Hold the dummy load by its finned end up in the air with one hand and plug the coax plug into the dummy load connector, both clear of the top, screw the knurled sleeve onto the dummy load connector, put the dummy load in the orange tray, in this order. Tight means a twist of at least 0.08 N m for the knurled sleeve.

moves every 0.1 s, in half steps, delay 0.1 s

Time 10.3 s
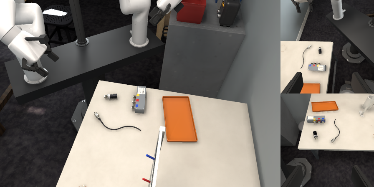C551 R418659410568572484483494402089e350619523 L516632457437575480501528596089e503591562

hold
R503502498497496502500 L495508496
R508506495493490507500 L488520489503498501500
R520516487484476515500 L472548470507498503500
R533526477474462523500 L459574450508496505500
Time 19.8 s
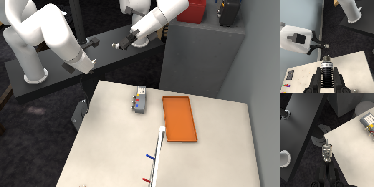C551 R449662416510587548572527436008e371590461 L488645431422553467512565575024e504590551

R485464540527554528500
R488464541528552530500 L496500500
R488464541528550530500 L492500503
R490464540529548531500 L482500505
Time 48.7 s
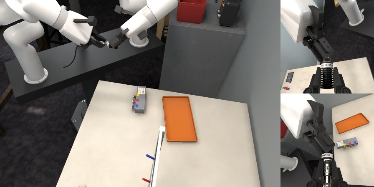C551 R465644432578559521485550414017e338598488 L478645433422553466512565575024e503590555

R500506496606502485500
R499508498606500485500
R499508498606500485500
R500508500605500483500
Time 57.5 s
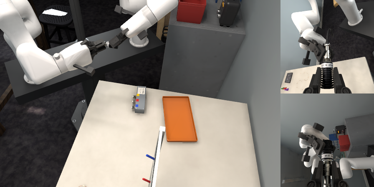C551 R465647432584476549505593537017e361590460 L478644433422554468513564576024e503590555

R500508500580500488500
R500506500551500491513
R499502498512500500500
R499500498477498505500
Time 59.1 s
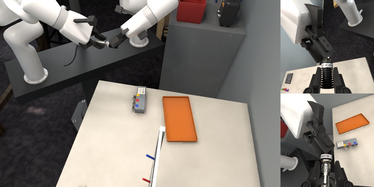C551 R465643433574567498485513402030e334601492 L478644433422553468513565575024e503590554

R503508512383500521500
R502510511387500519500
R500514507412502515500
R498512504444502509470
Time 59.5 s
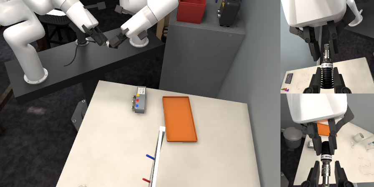C551 R466644435567556451488443419030e336613512 L478644433422553468513565575024e503590554

R499508498485502502500
R498504497519500497500
R500498496558500492500
R498498494587502488500
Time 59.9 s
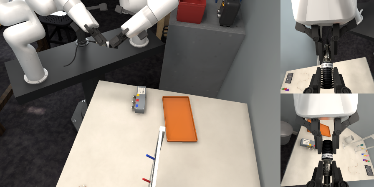C551 R466644435567559454487449415017e335612510 L478644433422553467512565575024e503590555

R499498491601502484500e488440401
R499502491607502482500e497448405
R498502494605502483500
R498502494605502486500
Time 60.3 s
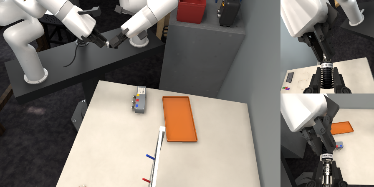C551 R466644433574567499484516403017e334601492 L478644433422553466511565575024e502590555

R498504494605502486500
R500506493606502485500
R500506496604502484500
R500506496606500485500
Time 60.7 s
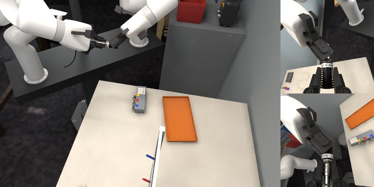C551 R466645432581543539489578438017e339595477 L478645433422553466512565575024e503590555

R499508498604500484500
R501508497605500486500
R500508500606502485500
R500508500606502485500
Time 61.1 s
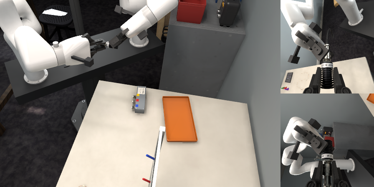C551 R466646432584499554499600503017e352590465 L478645433422554467512564576024e503590555

R499510503605502483500
R500508500599502485500
R500508500580500488500
R499506498552500493500
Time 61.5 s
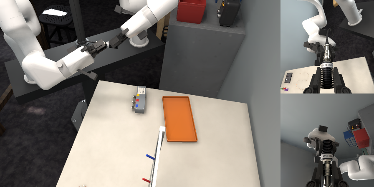C551 R466647432582458539509577563017e369590456 L478645433422554468513564576024e503590554

R499504498525500498500
hold
R499502498503500501500
hold
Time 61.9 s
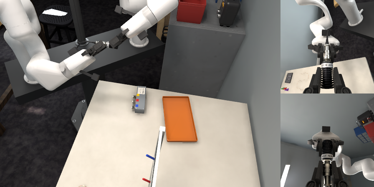C551 R466647432581453534510570571017e372591455 L478645433422553467512564575024e503590554

hold
R501502497488500503513
R501500497467500507500
R500496496432498512500
R499492498404498516500
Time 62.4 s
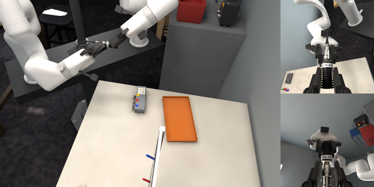C551 R466648432582461541508579560030e370590455 L478644433422553468513565575024e503590555

R500490496387498519500
R500492500382498520500
R499490498381498521500
R498492501381498521500
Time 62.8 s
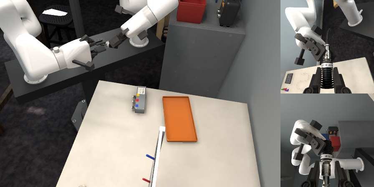C551 R466646432584507554498599490030e352591465 L478644433422553468513565575024e503590554

R502488503379498522500
R503492505381500521500
R503492508381500521500
R502496511381500521500
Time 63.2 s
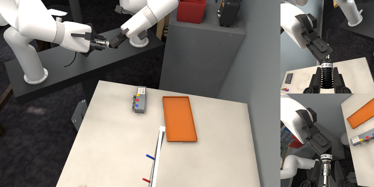C551 R465644432578558523486552416030e336597483 L478644433422553468513565575024e503590554

R503502512381500521500
R502504515381500521500
R500508512383500521500
R502510511387500519500e522570621
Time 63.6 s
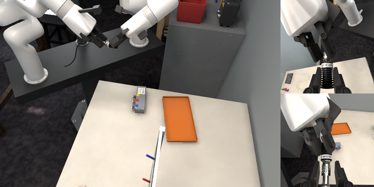C551 R466643434570566471486473405030e333606501 L478644433422553468513565575024e503590554

R500512507412500515500
R498514501445500511470
R498508497488502503500
R499504498519502497500
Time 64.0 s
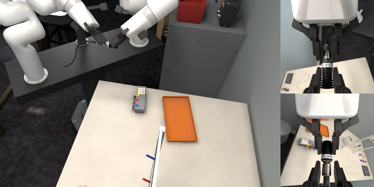C551 R466645435565553446490435424017e337615514 L478644433422553468513565575024e503590554

R500496496557502490500
R498498494586502486500
R499498491603502483500
R497500492605502483500e493450403
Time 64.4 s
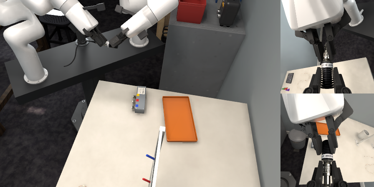C551 R466644434569566470485472405017e334608504 L478644433422552467512565575024e503590555

R500500493605502483500
R498502494604502484500
R498504494605502483500
R498504494606502485500
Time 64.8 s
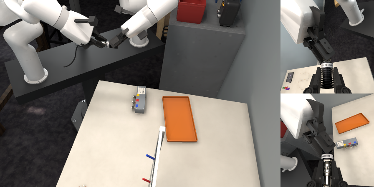C551 R466644433578559521486550414017e335598483 L478644433422553466511565575024e502590555

R498506494606502485500
R500506496605502486500
R498508497606502485500
R499508498604502484500
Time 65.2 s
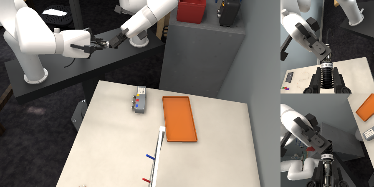C551 R466645432583523551493595469017e344592470 L478645433422553467512565575024e503590555

R499508498604502484500
R500508500604500484500
R500508500606500485500
R500508500602502486500
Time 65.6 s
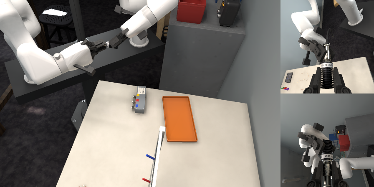C551 R466647432583476550504593537017e361590459 L478645433422554467513564576024e503590555

R500508500580502488500
R499506498552502493500
R498504497527500497500
hold
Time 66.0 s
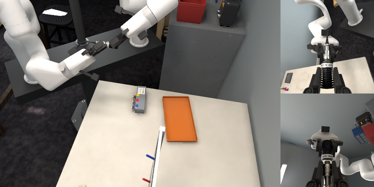C551 R466647432581454535510570570017e372591455 L478645433422553467512564576024e503590554

hold
hold
R499502498487500501513
R498500497467500504500
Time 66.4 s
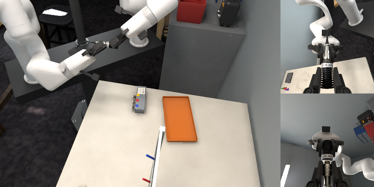C551 R466647432581453535510570571017e372591455 L478645433422553467512565575024e503590555

R500496496434500511500
R501492497405498517500
R499490498385498520500
R499492498381498521500
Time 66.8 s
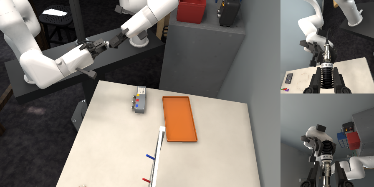C551 R466647432584488553502598520030e356590461 L478644433422553468513565575024e503590554

R499490498381498521500
R501492502381498521500
R502490503379500522500
R503492505381500521500
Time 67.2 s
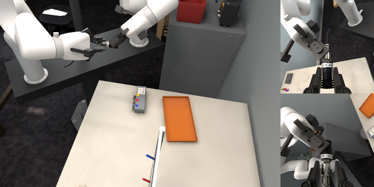C551 R465645432581540543490582443030e339594474 L478644433422553468513565575024e503590554

R503492508381500521500
R502498511381500521500
R501502513383500521500
R503504512383500521500
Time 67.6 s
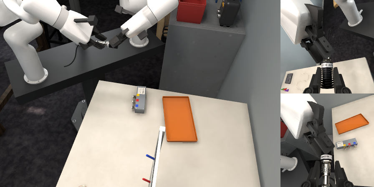C551 R466643433574567497484513402030e333601490 L478644433422553468513565575024e503590554

R502508511383500521500
R502512511387500519500e523566623
R500514507412500515500e524564603
R498514504445500511470e519548568
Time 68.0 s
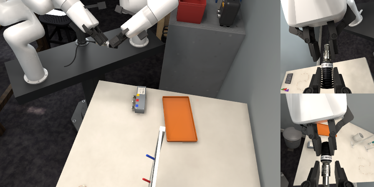C551 R467644435566556451488442419030e336612511 L478644433422553468513565575024e503590554

R498508497485500502500
R499504498517500497500
R498500494551502491500
R498500494576502490500
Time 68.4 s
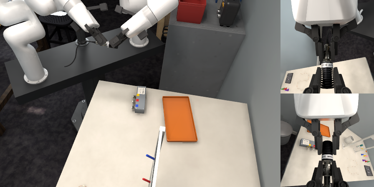C551 R466644435567558453488447416017e335611509 L478645433422553467512565575024e503590555

R499498491589502487500
R497502492593502486500
R498502494593502486500e499462420
R498502494593502486500
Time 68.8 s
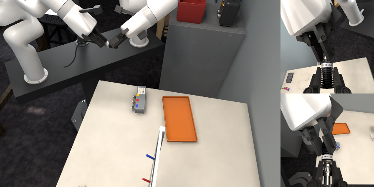C551 R466644433573568492484506401017e332602491 L478645433422553466512565575024e503590555

R498504494593502486500
R498504494591502487500
R500506496594502488500
R500506496593502486500
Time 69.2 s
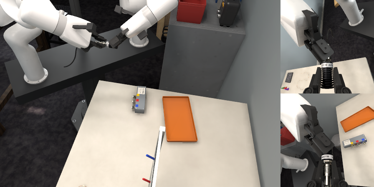C551 R466645432579553530486563424018e336596478 L478645433422553467512564576024e503590555

R500504496593502486500
R500506496595502485500
R499508498595502485500
R499508498592502485500
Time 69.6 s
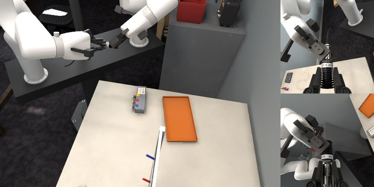C551 R466646432583518552494597476017e345592468 L478645433422554467513564576024e503590555

R498506497590502486500
R501506497587502488500
R499506498580502488500
R500506500569502490500
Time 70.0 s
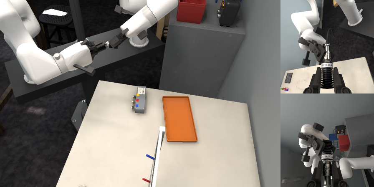C551 R466647432584480551504595532017e359590459 L478645433422554468513564576024e503590554

R500506500560500491500
R501504502552500493500
R501504502542500495500
R499502503533500496500
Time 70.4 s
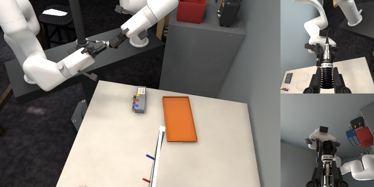C551 R466648432582459539509577563017e369590455 L478644433422553468513564576024e503590554

R501502502522500498500
R499500503515500498500
L500500500497500502500
R500500500
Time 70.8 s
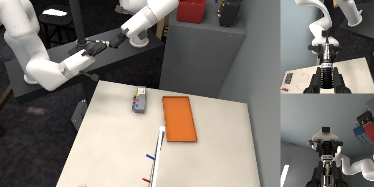C551 R466648432582454534510570571017e372591455 L478644433421553468513565575024e503590554

R500500500502500499500
R500500500
R500500500
hold
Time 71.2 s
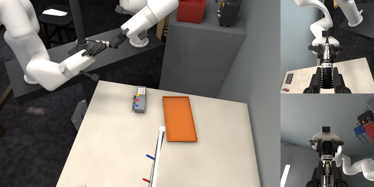C551 R466648432581453534510570571017e373591455 L478645433421552468512565575024e503590554

R500500500500500500528
hold
hold
hold
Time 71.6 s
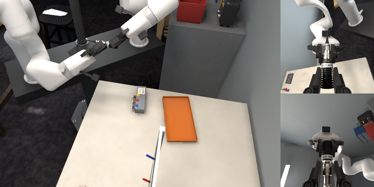C551 R466648432581453534510570571042e373591455 L479645433421552467512565575024e503590554

hold
hold
R495504496 L500498500502500499500
R486512485
R474506474500504507509
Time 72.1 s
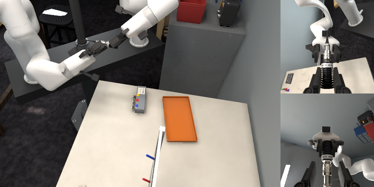C551 R465648432581453534510570571045e374591454 L479644433421553468512565575024e503590554

R464488466498508523500
R462466470493514538516 L504506500
R473460479489518550500 L517516494500498500500
R483458492487520558507 L543534485506492501500
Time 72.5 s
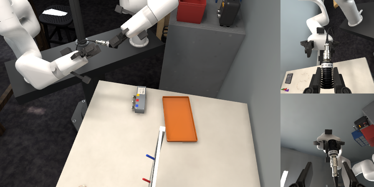C551 R459645426590468530503572569061e345592465 L479645433422553468513565575024e503590554

R489456493486522561500 L571552474513482501500
R489454493486524561507 L590564467523470502500
R490454495486524561500 L595564466527460502500
R489448493486524561508 L586558467530456502500
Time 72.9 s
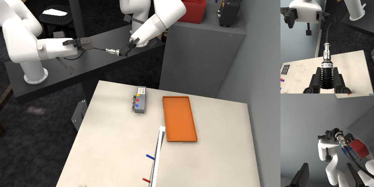C551 R456637425598507517483575564075e324605487 L493655428426556463501556583024e506590546

R490448495488524560500 L584554468531452504500
R490446495487522555506 L581550471530448507500
R486448497489518550500 L577548473529446508500
R487456494493514538500 L575548472527446509500
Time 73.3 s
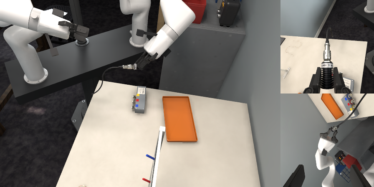C551 R454627423590544501465570562087e329609500 L509666422438562453470538588024e508590541

R487464494496508524500 L575548472525446510500
R491480494499504513500 L573546473524444511500
R495490496 L573548473522444512500
L573554473518444514500
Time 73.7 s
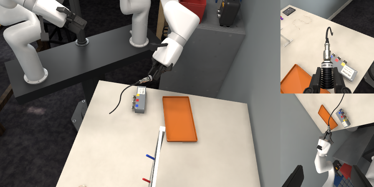C551 R451621422582557494458566562087e333608503 L524675416452567444438519576024e511591536

R500500500 L575558472516444514500
L576566471514446515500
L576574471511452514500
L568582474506464510500
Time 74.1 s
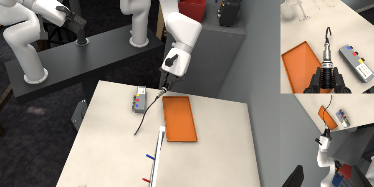C551 R451620422582557494458566562087e333608503 L539687411467570437413504550024e516594526

L557584481503478505500
L536576487501490502500
L522564491
L510548494
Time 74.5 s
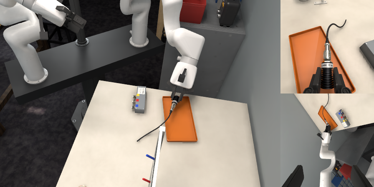C551 R451620422582557495458566562087e333608503 L549703407473571435407499537024e522600515

L502532496
L499518498
hold
hold
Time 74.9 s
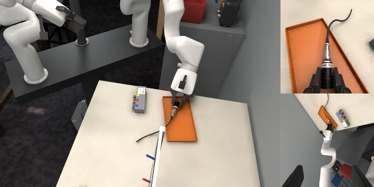C551 R451621422582557495458566562087e333608503 L550709406473571434407500537024e523602513

hold
L500500500500500500522
hold
hold
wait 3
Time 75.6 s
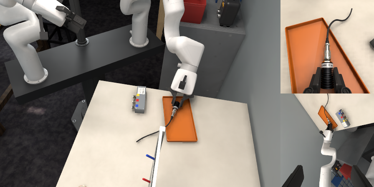C551 R451621422582557495458566562087e333608503 L550709406473571434407500537032e523602512

hold
hold
L498498501500500500504
L498488501
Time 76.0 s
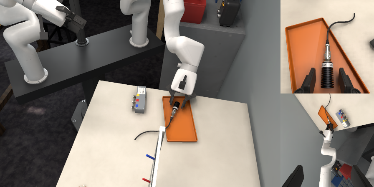C551 R451621422582557495458566562087e333608503 L550709407473571434407500537050e523602513

L499472503500500500513
L505442508
L510420520500500500518
L515408531
